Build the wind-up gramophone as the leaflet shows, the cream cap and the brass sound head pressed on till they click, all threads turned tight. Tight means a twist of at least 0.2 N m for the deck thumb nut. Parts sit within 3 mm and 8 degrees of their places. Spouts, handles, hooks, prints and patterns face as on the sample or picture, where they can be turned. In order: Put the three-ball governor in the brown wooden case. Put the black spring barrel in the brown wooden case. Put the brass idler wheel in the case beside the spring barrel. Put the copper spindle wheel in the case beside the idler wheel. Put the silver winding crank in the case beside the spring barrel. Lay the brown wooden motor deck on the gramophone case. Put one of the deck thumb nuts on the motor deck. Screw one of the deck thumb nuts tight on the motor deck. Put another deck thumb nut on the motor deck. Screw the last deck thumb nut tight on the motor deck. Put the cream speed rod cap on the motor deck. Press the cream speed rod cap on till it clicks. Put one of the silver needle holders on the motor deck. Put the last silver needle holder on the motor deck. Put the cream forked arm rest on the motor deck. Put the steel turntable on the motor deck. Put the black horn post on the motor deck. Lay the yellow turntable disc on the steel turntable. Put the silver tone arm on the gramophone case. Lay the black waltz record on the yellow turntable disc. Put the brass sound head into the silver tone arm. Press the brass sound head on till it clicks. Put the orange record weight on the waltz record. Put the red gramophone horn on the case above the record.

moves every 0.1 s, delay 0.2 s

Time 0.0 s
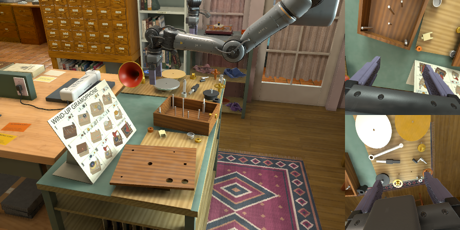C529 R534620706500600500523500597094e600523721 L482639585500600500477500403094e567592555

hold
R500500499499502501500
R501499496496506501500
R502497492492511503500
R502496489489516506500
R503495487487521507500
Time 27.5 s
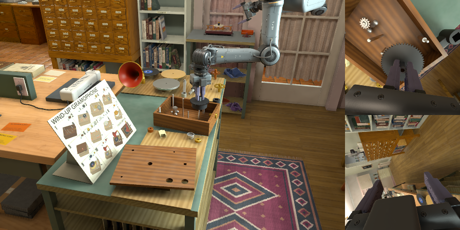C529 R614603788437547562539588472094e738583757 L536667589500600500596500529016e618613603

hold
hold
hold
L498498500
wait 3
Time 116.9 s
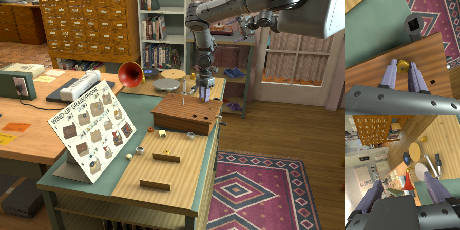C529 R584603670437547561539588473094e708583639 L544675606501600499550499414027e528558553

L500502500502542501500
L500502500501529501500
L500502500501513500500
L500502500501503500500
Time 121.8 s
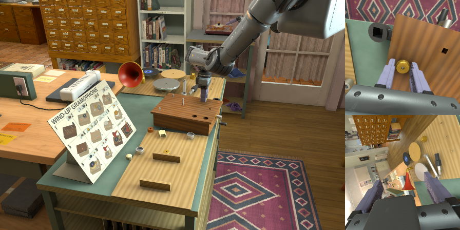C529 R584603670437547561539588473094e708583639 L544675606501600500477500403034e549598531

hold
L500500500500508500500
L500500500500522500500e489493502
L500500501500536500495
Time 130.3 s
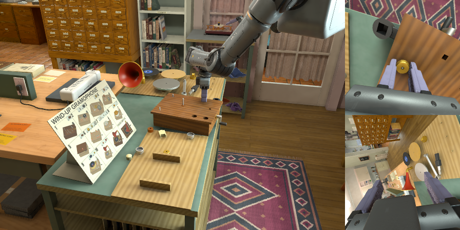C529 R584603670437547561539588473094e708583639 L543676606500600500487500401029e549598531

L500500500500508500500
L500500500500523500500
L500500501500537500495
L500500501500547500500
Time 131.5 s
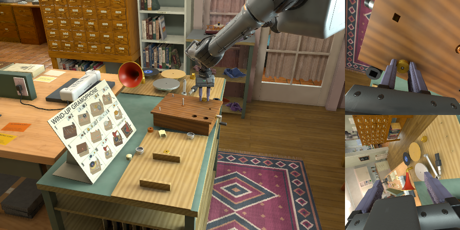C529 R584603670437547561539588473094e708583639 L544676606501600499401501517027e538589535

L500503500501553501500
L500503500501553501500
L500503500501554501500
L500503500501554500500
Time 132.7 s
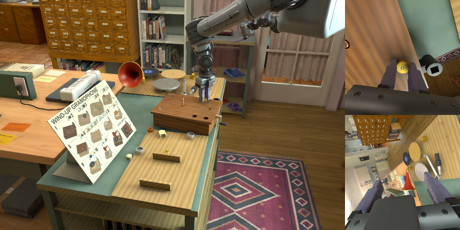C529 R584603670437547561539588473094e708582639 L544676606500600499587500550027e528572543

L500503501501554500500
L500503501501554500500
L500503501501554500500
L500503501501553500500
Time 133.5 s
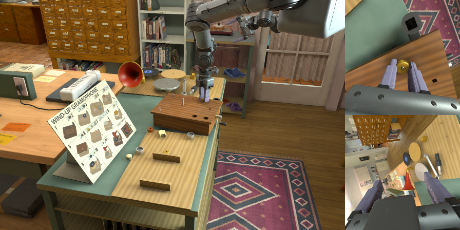C529 R584603670437547561539588473094e708582639 L543676606501600499545499411027e528559552

L500502500501529500500
L500502500501513500500
hold
hold
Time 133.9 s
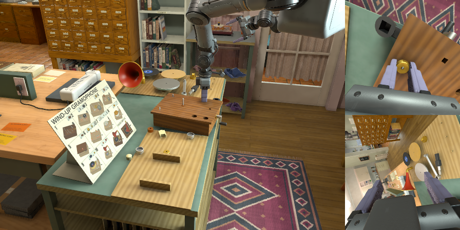C529 R584603670437547561539588473094e708583639 L543676606501600499492499400027e529553556

L500502500501500500510
L500502500501500500507
hold
hold
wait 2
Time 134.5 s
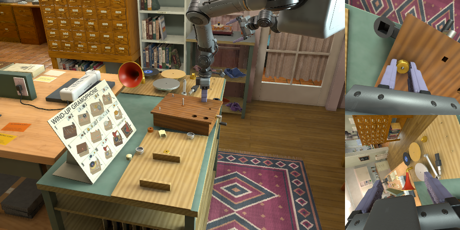C529 R584603670437547561539588473094e708582639 L543676606501600499491499400028e530553556

hold
L501499501
L501498501501497500500
L500499500500486500500
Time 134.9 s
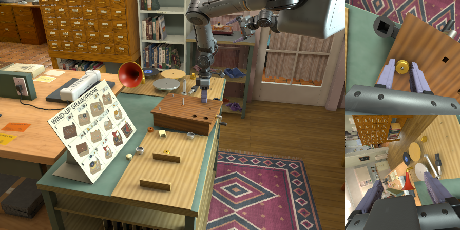C529 R584603670437547561539588473094e708582639 L543676606501600499491499400034e529553556

L500500500500472500500
L500500500500459500500
L500500500500451500500
L500500500500448500500
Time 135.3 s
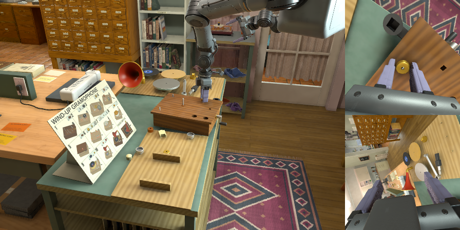C529 R584603670437547561539588473094e708582639 L544676606501600500521500402034e528555554

L500500500500448501500
L500500500499448501500
L500501500500448500500
L500501500500448500500
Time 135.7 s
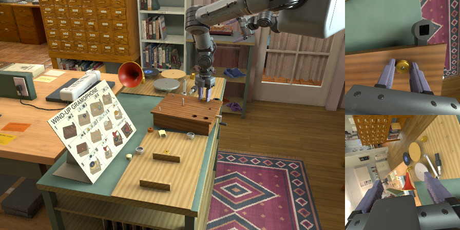C529 R584603670437547561539588473094e708582639 L544676606500600500584500446034e527562550

L500500500500448500500
L500500500500448500500
L500500500500448500500
L500500500500448500500
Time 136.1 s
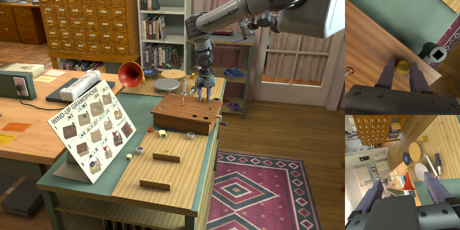C529 R584603670437547561539588473094e708582639 L543676606500600500597500522034e527568545

L500500500500448500500e503511494
L500501500500447500500
L500500501500447500500
L501500500499448500500
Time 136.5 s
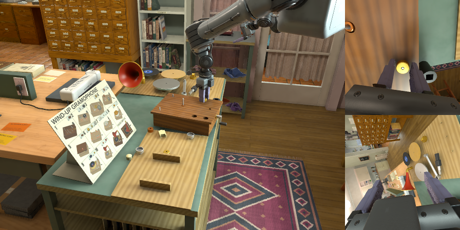C529 R584603670437547561539588473094e708582639 L543676606500600500552500585034e529574542

L500500500499448500500
L500500500500448500500
L500500500500448501500
L500500500500448500500
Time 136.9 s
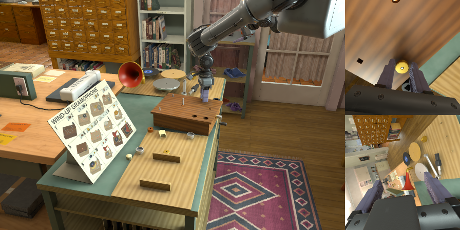C529 R584603670437547561539588473094e708582639 L543676606501600500475500597034e531579539

L501500501500448500500
L500501499499447500500
L501501500500447500500
L500500500500448500500
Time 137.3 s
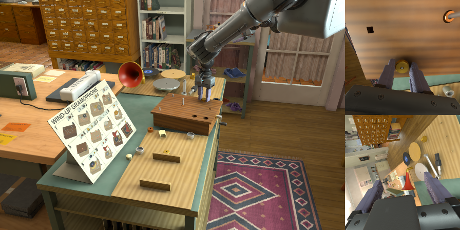C529 R584603670437547561539588473094e708582639 L543676606500600500414500550034e535585536

L500500500500448500500
L500500501500448500500
L500500500500448500500e510509497
L500500500499448500500
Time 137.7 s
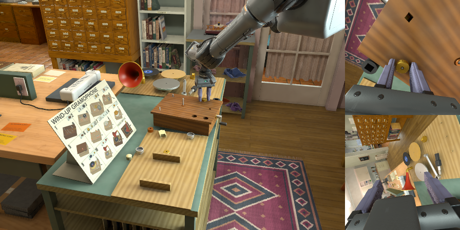C529 R584603670437547561539588473094e708582639 L543676606501600500404501473034e539590534

L500500500500448500500
L501500500500447501500
L500500500500449501495
L500500501500456500500e521515494
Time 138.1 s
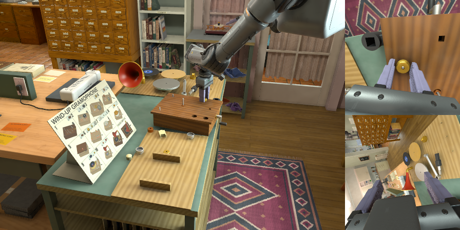C529 R584603670437547561539588473094e708582639 L544676606501600500451500413034e544595532

L500500500500465500500e525516493
L500501499500480500500
L500500500500493500495
hold
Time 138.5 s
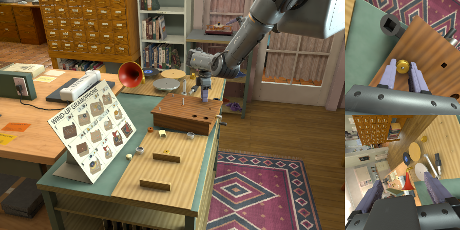C529 R584603669437547561539588473094e708583639 L544676606501600500510499401029e553601530

L499500500500503501500
L499500500500515501500
L499500501500529500495
L499499501500541500500
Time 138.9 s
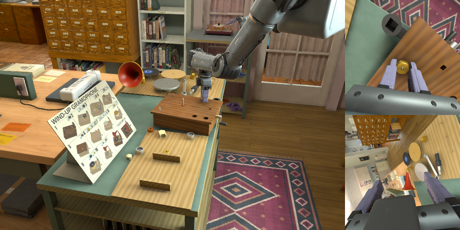C529 R584603670437547561539588473094e708583639 L544676606500600500508500400028e555601529

L499500501501549500500
L499500501501552500500
L499501501501552500500
L499501501501553500500
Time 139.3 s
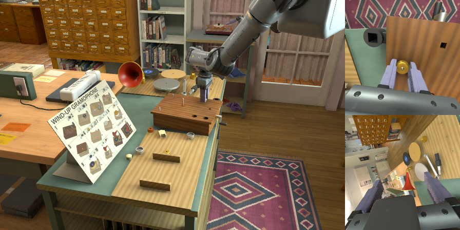C529 R584603670437547561539588473094e708583639 L544676606501600499447500415028e549598531

L499502501501553500500e482486504
L500502501501553500500
L500503501501553500500
L500503501501553500500
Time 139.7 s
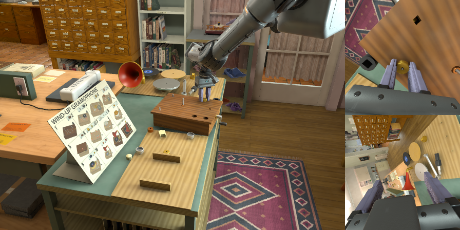C529 R584603669437547561539588473094e708583639 L544676606501600499403500477028e542592534

L500503501501553500500
L500503501501553500500
L500503501501552500500
L500502501501553500500
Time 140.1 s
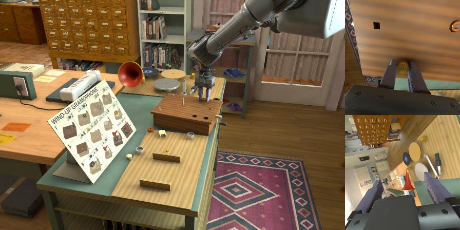C529 R583603670437547561539588473094e708583639 L543676606501600499416501554028e536587536

L501502501501553500500
L501502501502553500500
L501502501502553500500
L501502501501553500500
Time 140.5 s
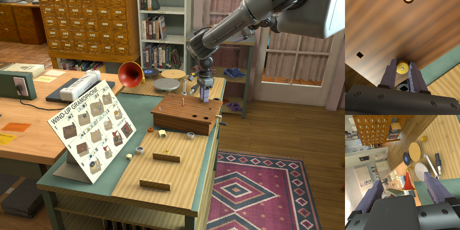C529 R583603670437547561539588473094e708583639 L543676606501600499479502598028e533582539

L501502500501553500500
L501502500502553500500
L501502500502553500500
L501502500501553500500
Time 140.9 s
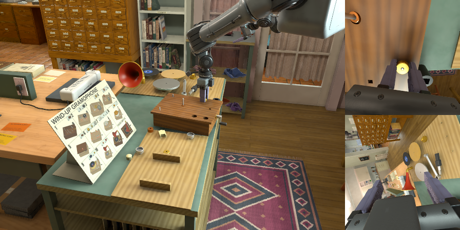C529 R584603670437547561539588473094e708583639 L543676606500600499555501584028e530577541

L501502500500553500500
L500502500500553500500
L501502499500555500500
L500501498500555499500
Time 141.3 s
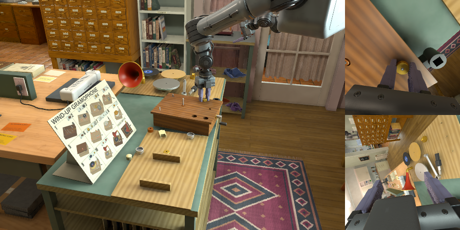C529 R584603670437547561539588473094e708583639 L543676606500600500598500521029e528571544

L500501498500554499500
L500501499500553500500
L500501500500554500500
L500500500500554500500
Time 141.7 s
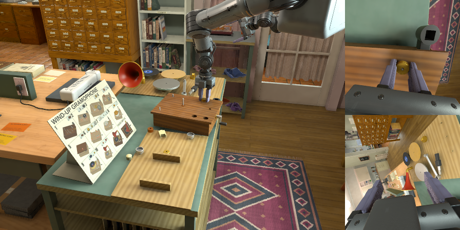C529 R584603670437547561539588473094e708583639 L544677606500600500583500445028e527565548

L499500500500553500500
L500500500501546500500
L500500500501536501500
L500500500501522501500
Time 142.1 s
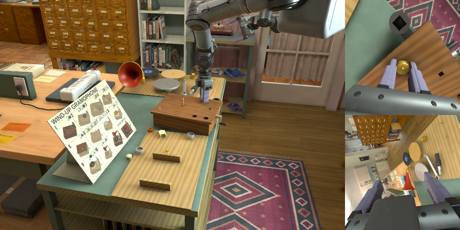C529 R584603670437547561539588473094e708583639 L544677606501600499521499402029e528558553

hold
hold
L500500500500501500492
hold
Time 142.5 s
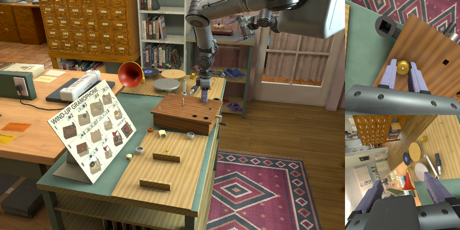C529 R584603670437547561539588473094e708583639 L544677606500600500496500400028e529555555

hold
L500500500500502500500
L500500500500506500500
L500500500500512500500
L500500500500515500500
L500500500500514500500
L500500500501510500500
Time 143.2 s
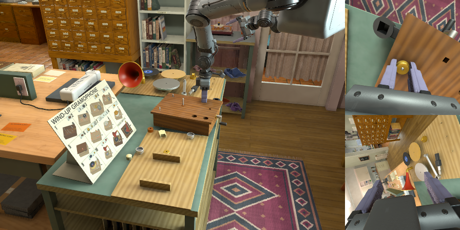C529 R584603670437547561539588473094e708583639 L543677606500600499488499401028e529555555

hold
hold
L500500500500503500511
hold
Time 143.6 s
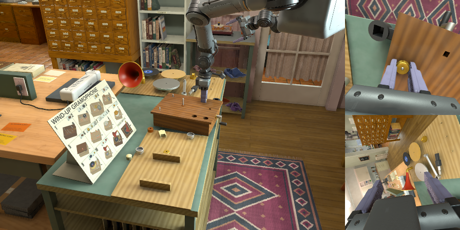C529 R584603670437547561539588473094e708583639 L543677606500600500476500403027e529554556

hold
hold
hold
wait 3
L500499500500499500500
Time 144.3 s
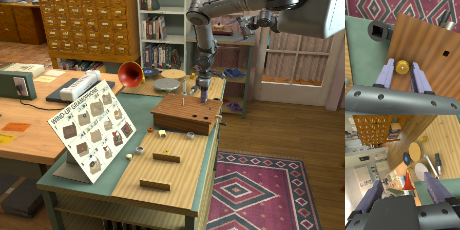C529 R584603670437547561539588473094e708583639 L543677606500600499475499403038e530554556

L500497500500492500500
L500495500500482500500
L500492500500469500500
L500489500500458500500
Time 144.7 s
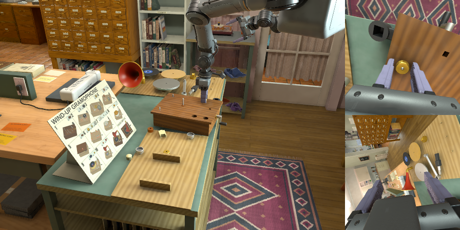C529 R584603670437547561539588473094e708583639 L543676606500600500479500402038e529553556

L500485500500454500500
L500480500500456500500
L500471500500468500500
L500463500500481500500
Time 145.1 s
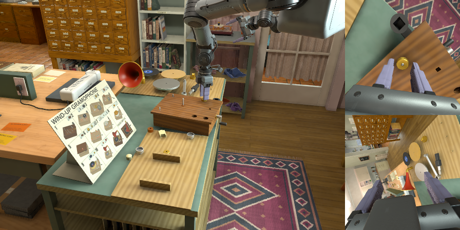C529 R584603670437547561539588473094e708583639 L544671606501600500536500407038e525555551

L499466500
L499476500499498500500
L501488500
hold
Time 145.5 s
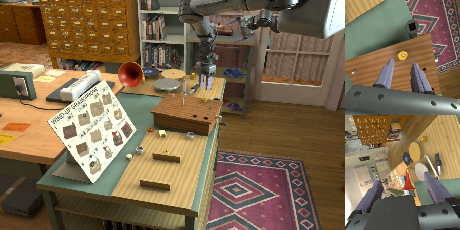C529 R584603670437547561539588473094e708583639 L543657606500600501564500423038e520549547

hold
hold
hold
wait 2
L500501499
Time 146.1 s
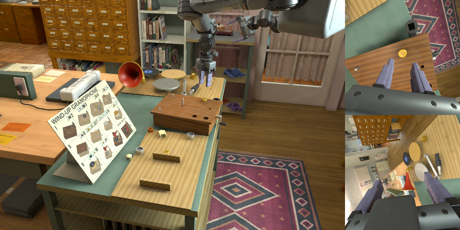C529 R584603670437547561539588473094e708583639 L543654606501600500564499424038e519548548

hold
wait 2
R500502500 L500502500
R500509500e500509500 L500509500e500511499
R500518500e500518500 L500517500e500519499
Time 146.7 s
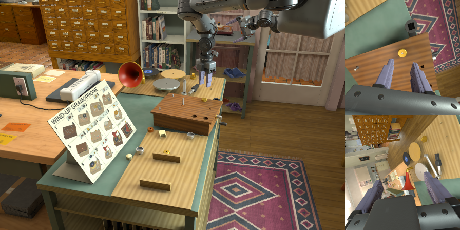C529 R584603670437547561539588473094e708583639 L543655606501600500564499423038e519548547

R500522499e500522500 L500522500e500522500
R500521500e500521500 L499521501e500521500
R500517500e500519501 L500517500e499518499
R500509500e500512501 L500509500e499510499
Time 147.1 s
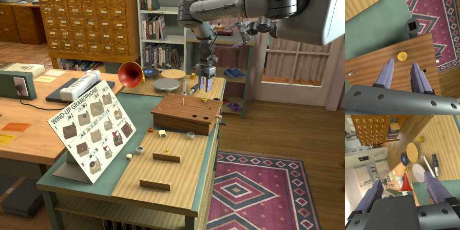C529 R584611669437547561539588473094e708589639 L543663606501600500564499424038e520555547

hold
hold
hold
hold
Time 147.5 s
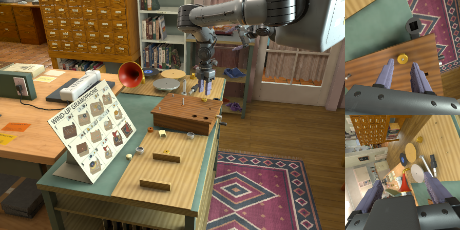C529 R583614670437547561539588473094e708594639 L543666606501600500564499423038e519560547

L496501493500498500506
L491501484500496500500
L484503471500493500500
L479504461500490500500
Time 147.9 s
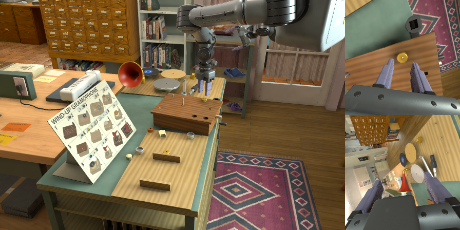C529 R584615670437547561539588473094e708594639 L542666604501600500566499425038e519560546

L476505455500488500500
L475505453500488500500
L474506452500488500500
L474506452500488500500
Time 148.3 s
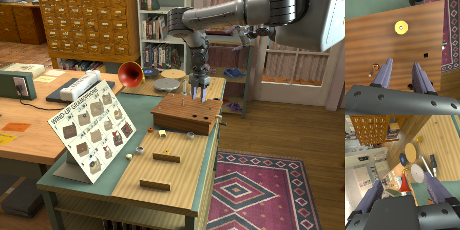C529 R583615670437547561539588473094e708594639 L533668587500600500577500436044e510560531

L474506452500487500500
L474506453500488500500
L476507455500489500500
L477508458500489500500
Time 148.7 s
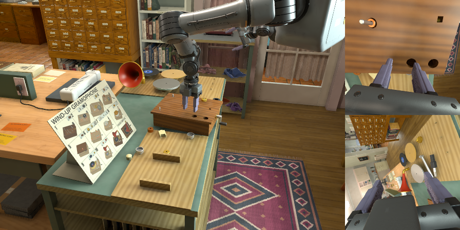C529 R584615670437547561539588473094e708594639 L522670565500600500588500452044e503559510

L478510460500489500500
L478512461500490500500e501496468
L479514461500490500500e503498469
L479513463500490501500e504500471
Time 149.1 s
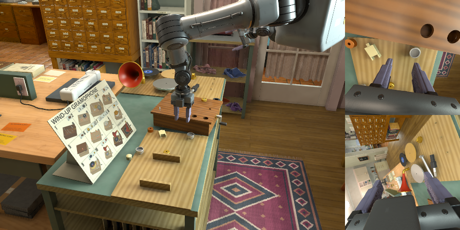C529 R584615670437547561539588473094e708594639 L512674547500600500594500467044e502559491

L480514462500490500500
L479514463500490500500
L480513463500491500500
L481512466500492500500
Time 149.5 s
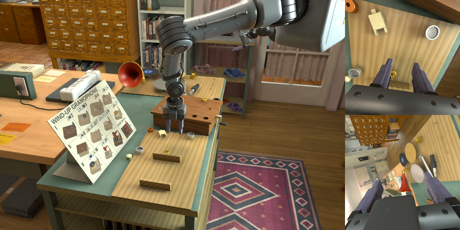C529 R584615670437547561539588473094e708594639 L503680530500600500598500482044e503558478

L486509474500494500500
L491506485500495501500
L496503493
hold
